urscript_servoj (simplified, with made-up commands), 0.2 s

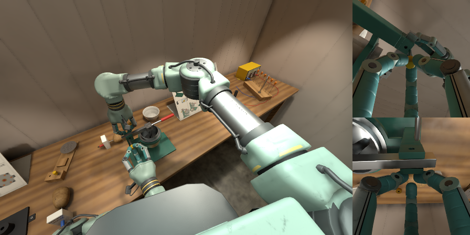R joints 95 -1 -102 72 123 -92 23, 535 82 213, 5 4 -100, 23 97 6, 10, tips 0 -13 147, 11 6 146, -11 6 146. L joints 27 12 -86 122 -14 -142 11, 425 59 213, 96 27 1, -25 88 40, 9, tips 0 11 146, 11 -7 146, -11 -6 146. Torso joints 464. Base. Head -17 45. Camera 103 -24 682, 67 -21 -71, -29 -96 0
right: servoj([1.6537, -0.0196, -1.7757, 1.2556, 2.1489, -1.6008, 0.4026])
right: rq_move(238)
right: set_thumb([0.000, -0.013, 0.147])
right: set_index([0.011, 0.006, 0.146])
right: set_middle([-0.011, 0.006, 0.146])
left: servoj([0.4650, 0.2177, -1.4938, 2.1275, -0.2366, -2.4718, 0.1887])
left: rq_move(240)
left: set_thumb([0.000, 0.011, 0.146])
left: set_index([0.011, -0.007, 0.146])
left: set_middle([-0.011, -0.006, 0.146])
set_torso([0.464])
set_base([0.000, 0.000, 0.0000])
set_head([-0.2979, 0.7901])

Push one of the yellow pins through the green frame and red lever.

right: servoj([1.6539, -0.0193, -1.7757, 1.2570, 2.1485, -1.6005, 0.4036])
right: rq_move(237)
right: set_index([0.011, 0.007, 0.147])
right: set_middle([-0.011, 0.007, 0.147])
left: servoj([0.4633, 0.2067, -1.4995, 2.0903, -0.2445, -2.4532, 0.2044])
left: rq_move(255)
left: set_thumb([0.000, -0.006, 0.136])
left: set_index([-0.010, 0.004, 0.132])
left: set_middle([0.010, 0.007, 0.130])
